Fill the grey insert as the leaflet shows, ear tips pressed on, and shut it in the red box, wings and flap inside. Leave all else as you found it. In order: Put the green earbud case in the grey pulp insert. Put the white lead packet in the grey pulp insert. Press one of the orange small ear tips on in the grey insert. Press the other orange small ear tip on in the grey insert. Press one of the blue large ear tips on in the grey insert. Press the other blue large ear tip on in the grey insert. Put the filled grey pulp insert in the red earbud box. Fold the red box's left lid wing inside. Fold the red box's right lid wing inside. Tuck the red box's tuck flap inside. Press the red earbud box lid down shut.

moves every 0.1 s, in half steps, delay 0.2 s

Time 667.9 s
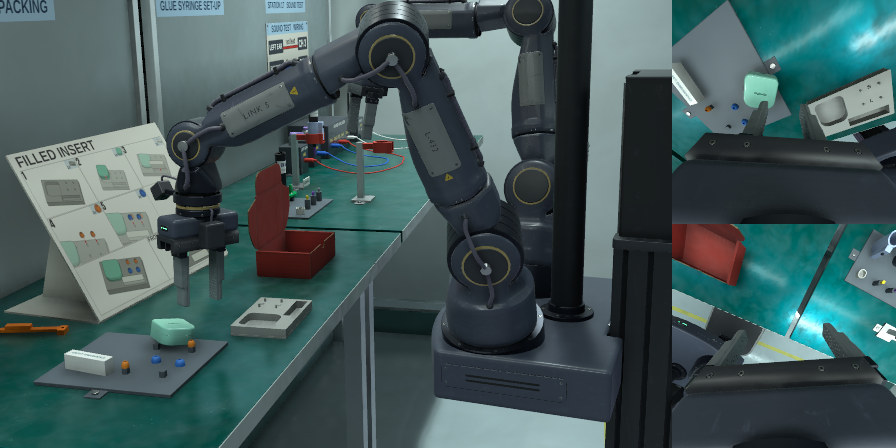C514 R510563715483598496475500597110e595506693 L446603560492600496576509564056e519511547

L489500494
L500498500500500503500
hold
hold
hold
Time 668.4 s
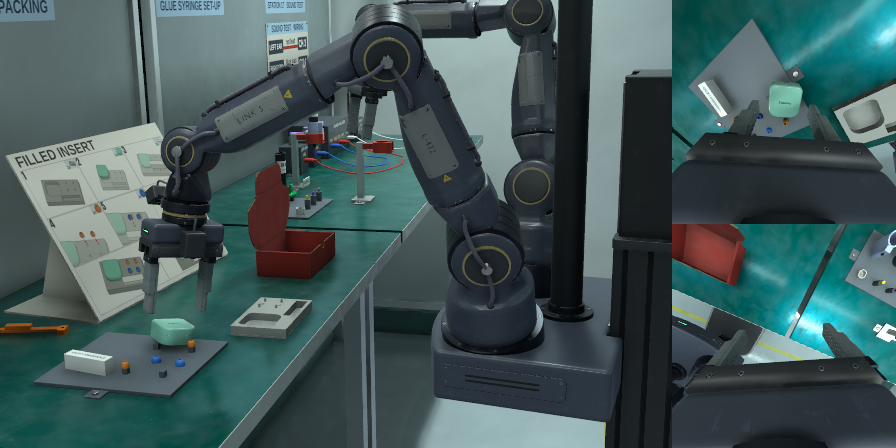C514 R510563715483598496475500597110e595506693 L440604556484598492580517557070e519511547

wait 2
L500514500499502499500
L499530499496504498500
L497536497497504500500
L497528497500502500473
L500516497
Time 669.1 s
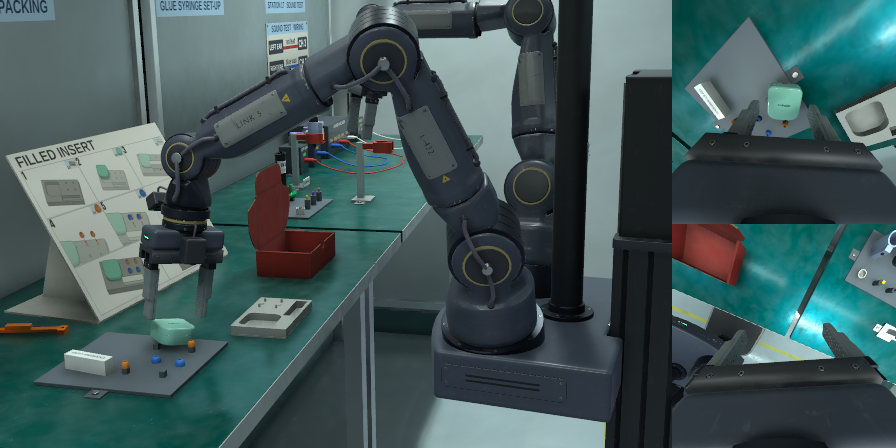C514 R510563715483598496475500597110e595506693 L440608556485598491581518556070e516513547

hold
L501500499
hold
hold
hold
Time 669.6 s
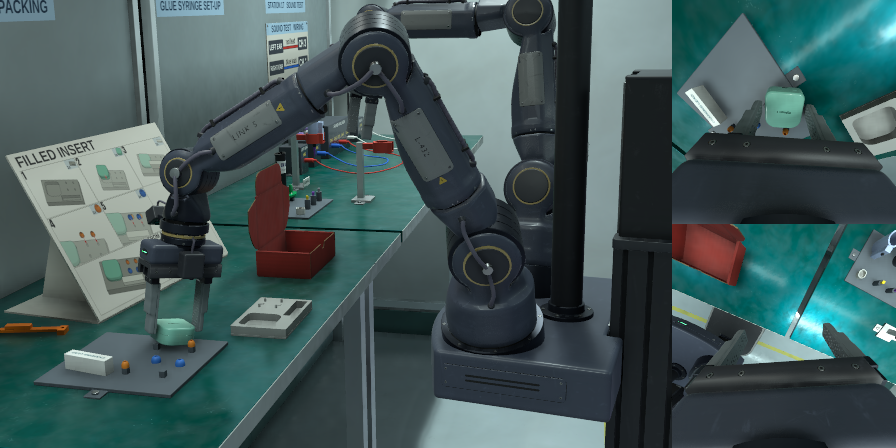C514 R510563715483598496475500597110e595506693 L439611556485598491582517555051e514513547

hold
L503478500
L504456502500498500500
L518452508501488499500
L535460517503476494500
L557476529506460492500
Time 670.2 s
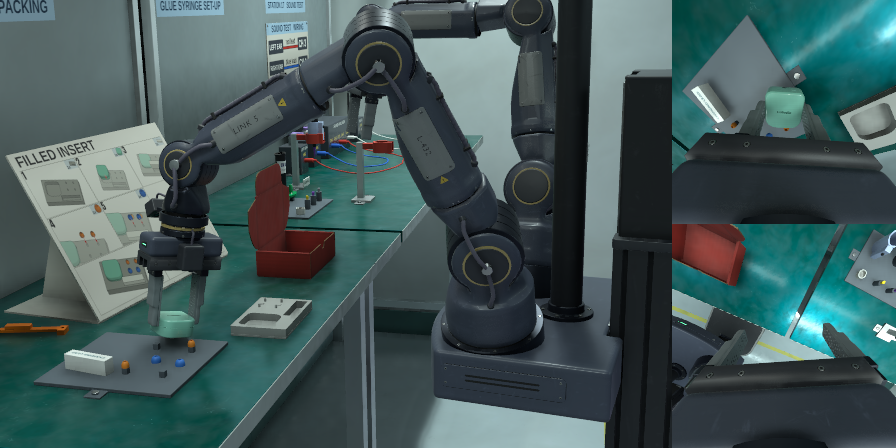C514 R510563715483598496475500597110e595506693 L440606556485598491581517557051e518512547

L575492540509448489500
L586498546512440489500
L584500545513440491500
L573506539512448492500
L559514532509458495500
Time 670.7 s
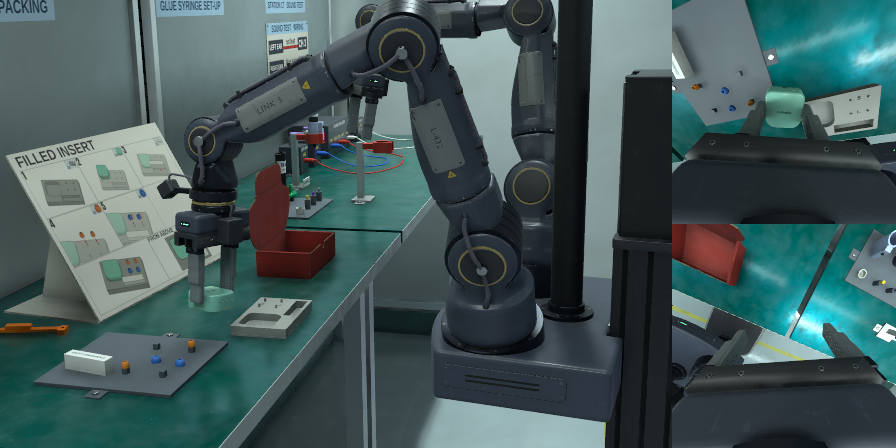C514 R510563715483599496475500597110e595506693 L460602567497600496544505590051e528508547

L541524525506474497500
L525526512
L511518503501500499500
hold
hold
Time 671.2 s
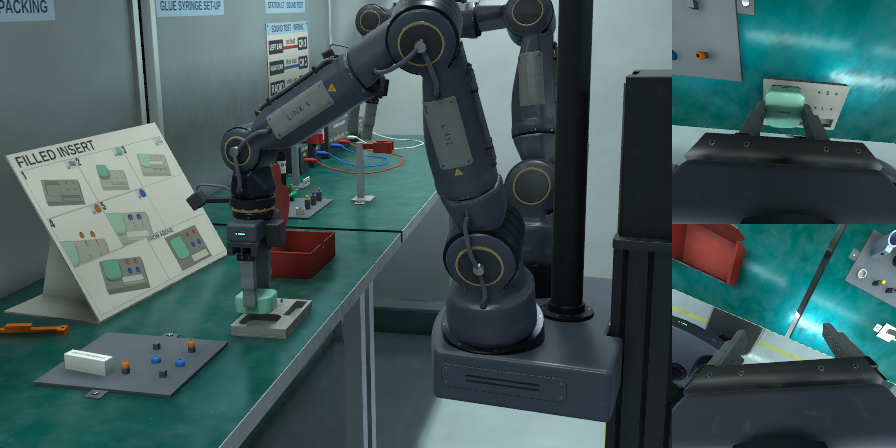C514 R510563715483598496475500597110e595506693 L469607573500600500525500597051e530507547

hold
hold
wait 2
L503506500
L504512499
L503514497
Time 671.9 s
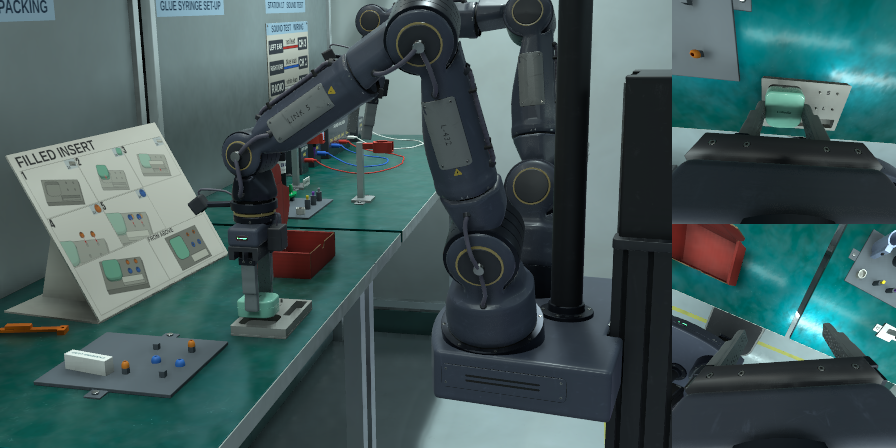C514 R510563715483598496475500597110e595506693 L469608573500600500525500597051e530507547

L501514499
L503516500500498500500
L503514500
L501508499
hold
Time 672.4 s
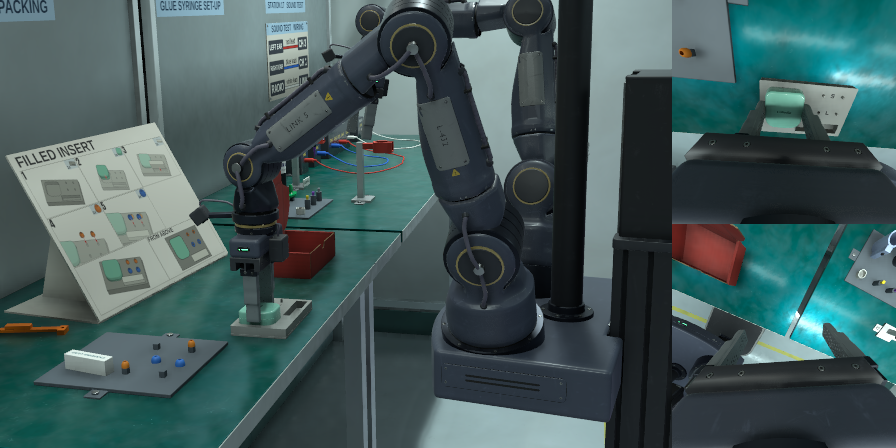C514 R510563715483598496475500597110e595506693 L470612573500600500524500597051e528507547

hold
L501500501500500500510
L501500501500500500508
hold
L501500499
hold
L501498499
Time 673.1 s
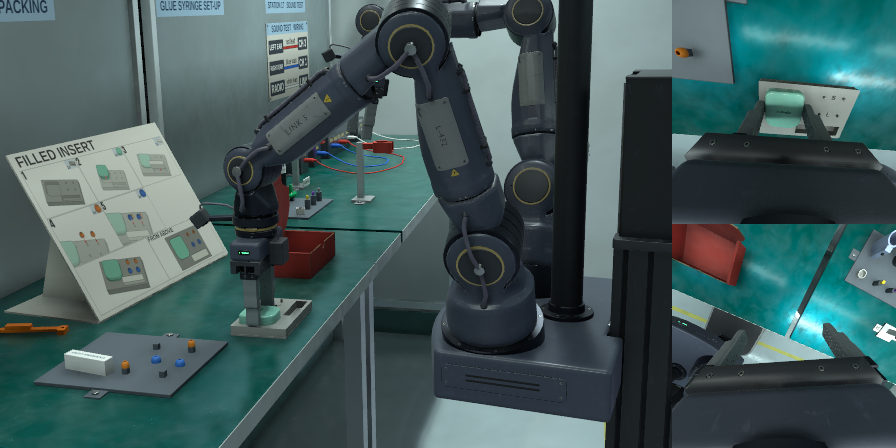C514 R510563715483598496475500597110e595506693 L470613573500600500524500597059e527508547

L501494499
L501474499
L497456497
L480456483499502501500
L456468467500506500477
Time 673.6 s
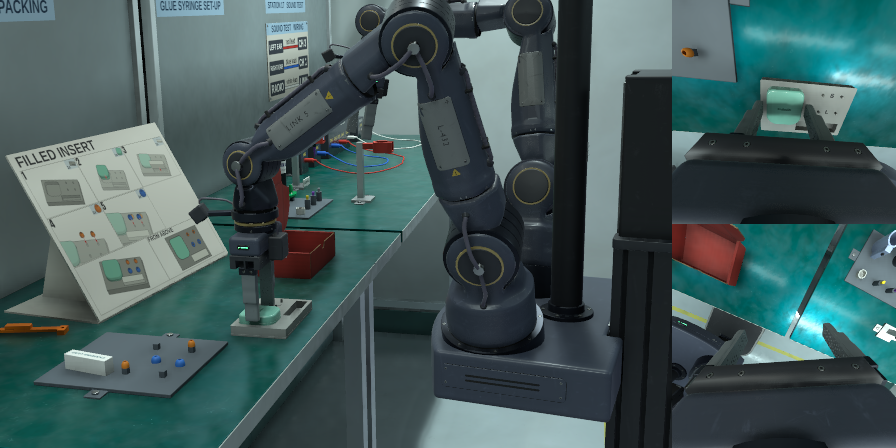C514 R510563715483598496475500597110e595506693 L469607572500600500525500597059e530507547

L430484447500508500500
L407494431500510500500
L400500426500510500500
L399500425499510501500
L400500423500510503500
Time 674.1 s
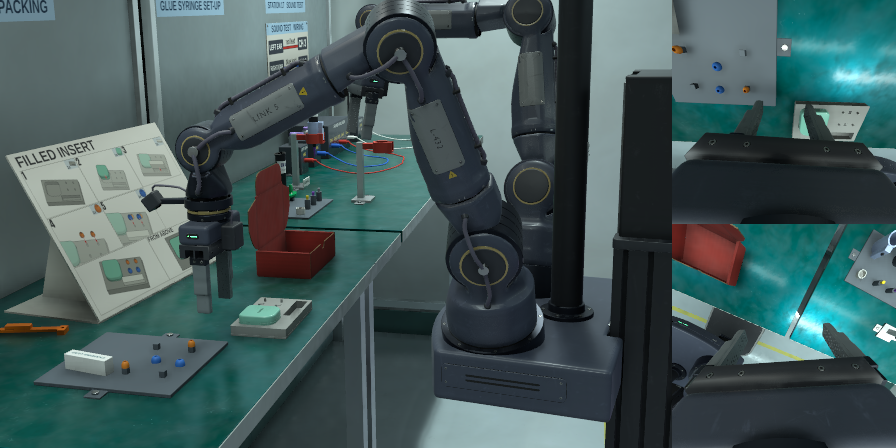C514 R510563715483598496475500597110e595506693 L449604557501600500532499595050e518511548

L399500422500510503500
L400500426499510501500
L405500432499510501500
L430504447499508501500
L454508464
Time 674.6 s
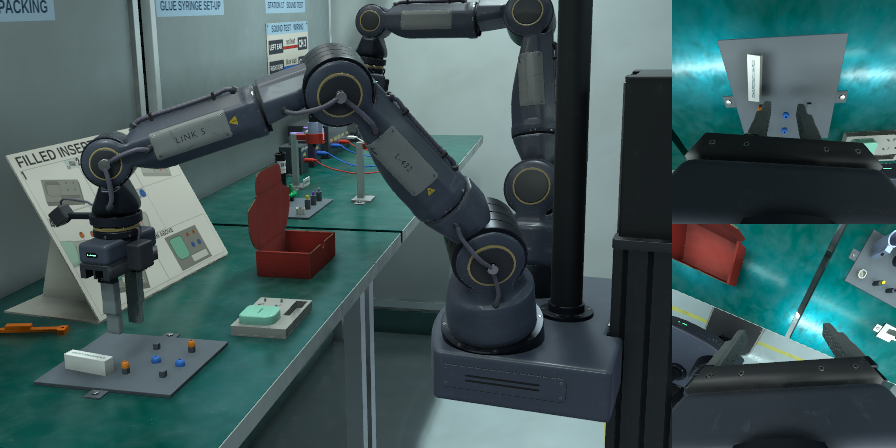C514 R510563715483598496475500597110e595506693 L421604537501600500541500591036e497527546

L480504483
L494500497
hold
hold
L503498500
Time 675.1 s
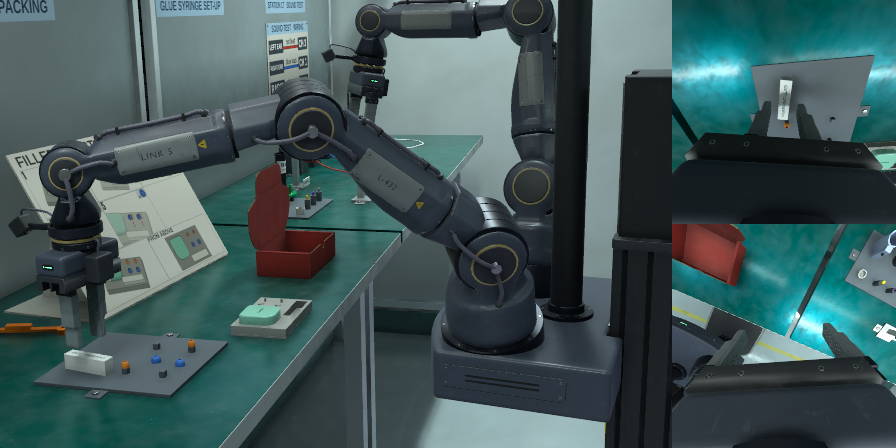C514 R510563714483598496475500597110e595506693 L415605532500600500542500591036e491534545

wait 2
L503512500
L503526500501502501500
L501532501
L501526501500500500477
L503514500
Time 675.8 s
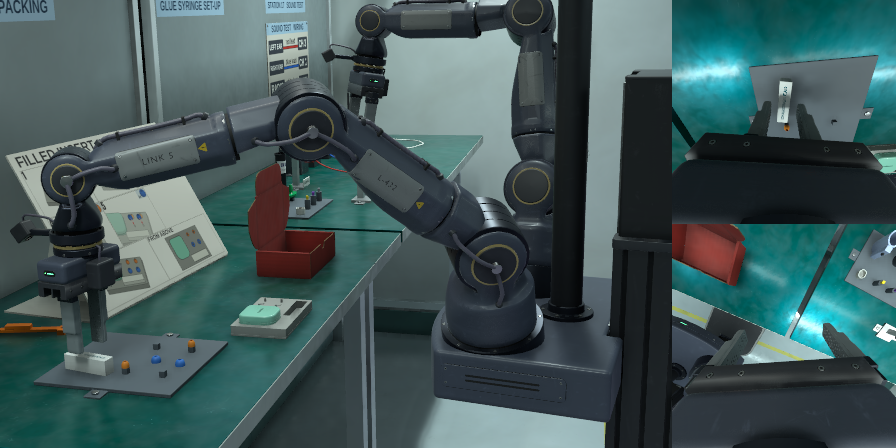C514 R510563714483598496475500597110e595506693 L415609532500600500543500590036e491534545

hold
hold
hold
hold
hold
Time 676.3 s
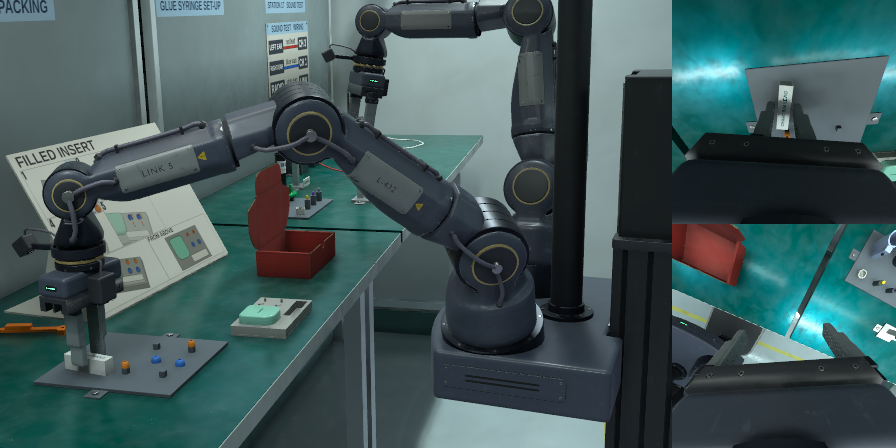C514 R510563714483598496475500597110e595506693 L415612532500600500543500590018e491535545

hold
L501472501
L506448503500502500500
L523448517500512500500
L545462532500526500500
L573476553500542500500
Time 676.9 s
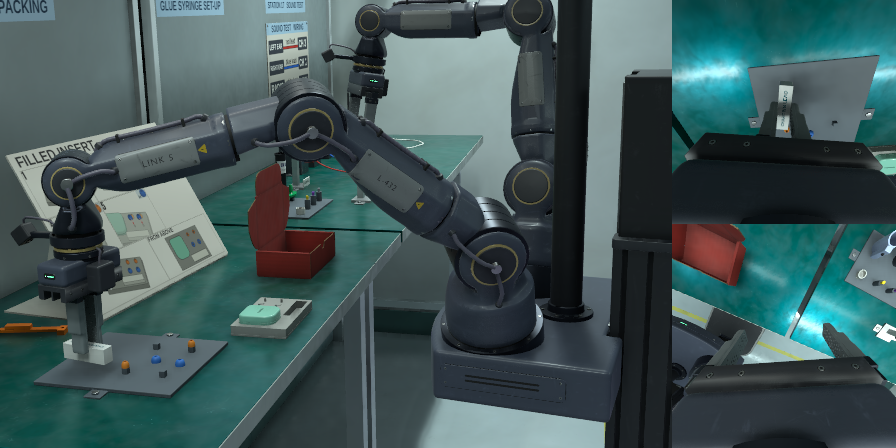C514 R510563714483599496475500597110e595506693 L416605533500600500544500590017e493531545

L596490572500556500500
L608496583500564500500
L608498583501564499500
L611500583500564497500
L612498584500566497500
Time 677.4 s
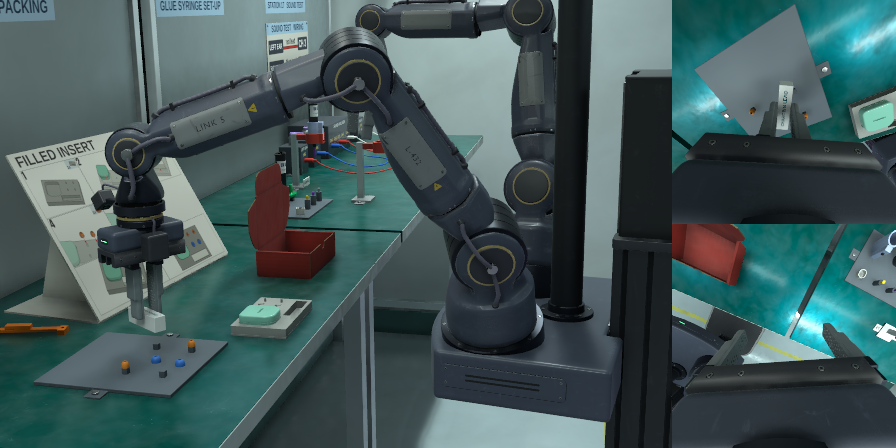C514 R510563715483599496475500597110e595506693 L438601550499600500581501559017e514514545

L612498584501566499500
L608498580501564499500
L607500581500564500500
L598502575499558499500
L577512557500542497500
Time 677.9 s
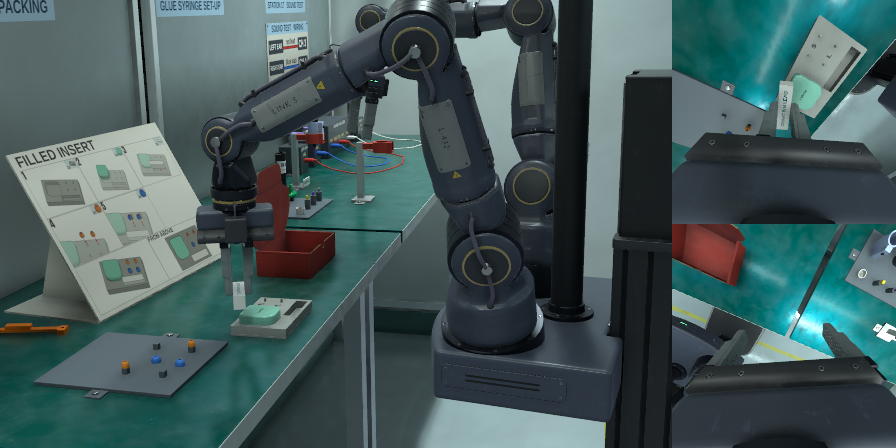C514 R510563715483599496475500597110e595506693 L468601573499600500600501501017e533507544

L548520535501520499500
L523514517501508499500
hold
L503500500
L501500499
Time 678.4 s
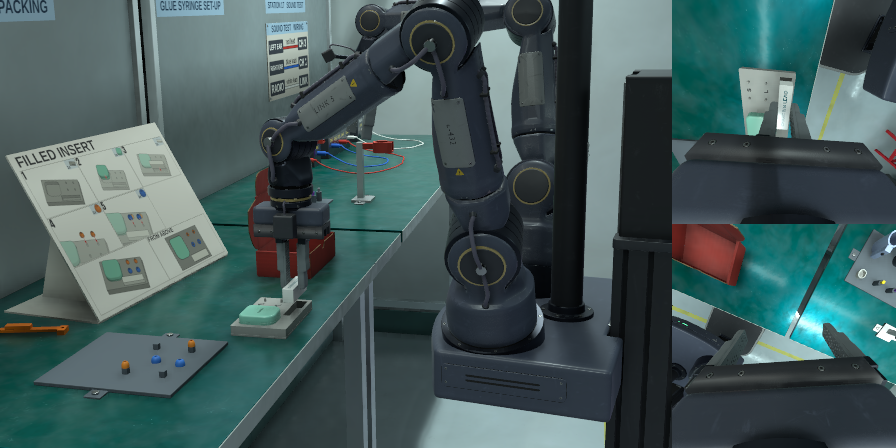C514 R510563715483598496475500597110e595506693 L482605585500600500597500474017e536506544

hold
hold
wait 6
L499506499503498489500
L499512499507498475500
L499514499507500469500
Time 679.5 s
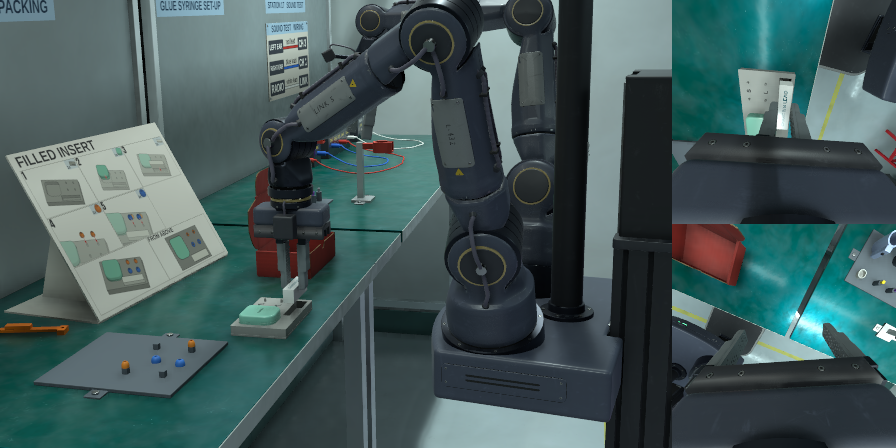C514 R510563715483598496475500597110e595506693 L482605584501600500597499475017e534506545

L499512499505500473500
L501508499502500485500
L501506499
L499504496501500501500
L496502496503500506500
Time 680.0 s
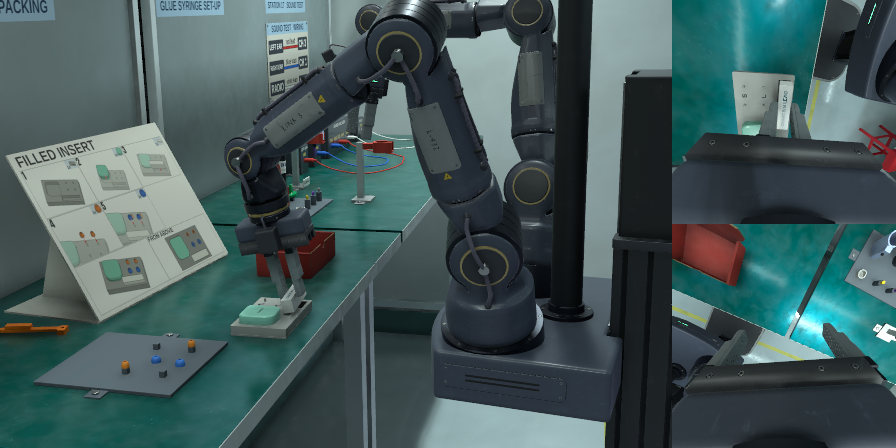C514 R510563715483598496475500597110e595506693 L482608584523597505595479475017e524509546

L500502497504498516500
L504502499504498526500
L507504499500500527500
L506506500496500522500
L504510502491500514500
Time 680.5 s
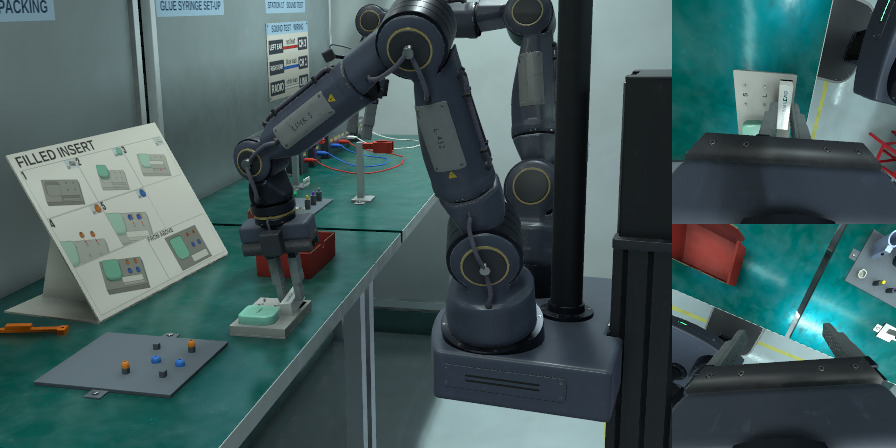C514 R510563715483598496475500597110e595506693 L481609584509599507597493475017e532507545

L503512500488500505500
L501510501491500502500
L503506500
hold
L501500499
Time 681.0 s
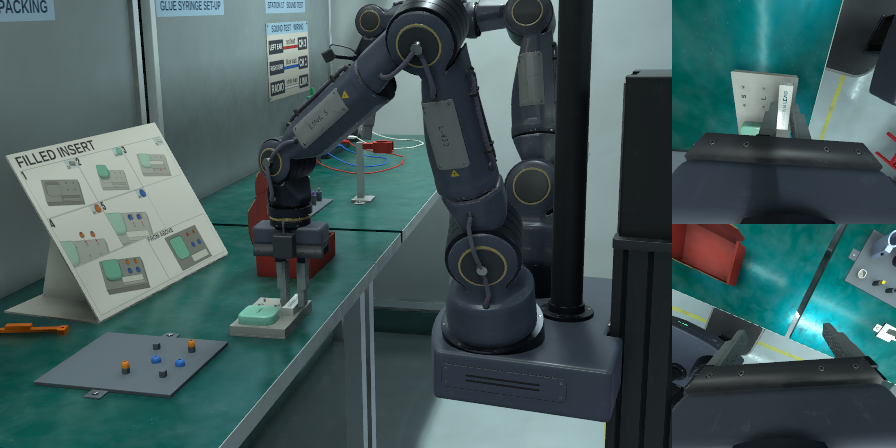C514 R510564715483599496475500597110e595506693 L482612584500600500597500475017e531507545

hold
hold
L501500499500500500510
L503500500500500500508
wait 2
L501494499
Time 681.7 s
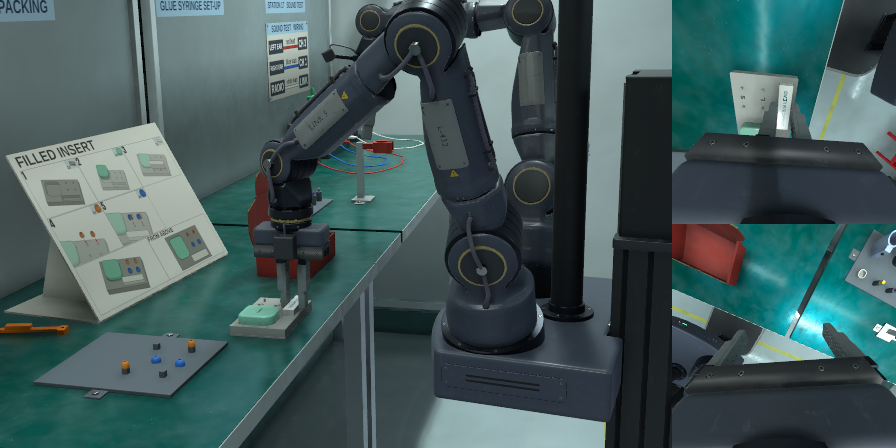C514 R510563715483598496475500597110e595506693 L482613584500600500597500475027e531507545

L500474497
L497456494500496500500
L485456481500478500500
L470470468500458500497
L458486454500442500500
